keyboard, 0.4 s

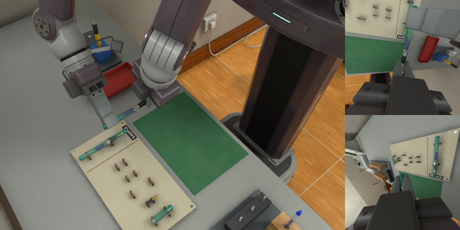R -135 567 391, 42 73 -54, -45 69 57, 11. L -51 565 450, -18 94 28, -59 -34 73, 9. Base. Camera 721, 0 81 58, 100 0 0

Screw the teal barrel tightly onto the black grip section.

R> x10 L> a7 s5 x8
